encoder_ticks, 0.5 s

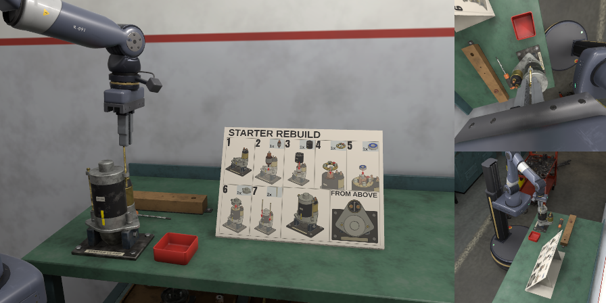R joints 18 16 90 4 77 -120, 422 -105 279, -3 7 -100, -98 -19 1, 8. Torso joints 509. Camera -300 -674 495, 88 38 -27, 39 -92 -2
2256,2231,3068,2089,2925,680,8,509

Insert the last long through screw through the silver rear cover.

2255,2276,3136,2091,2811,673,0,509
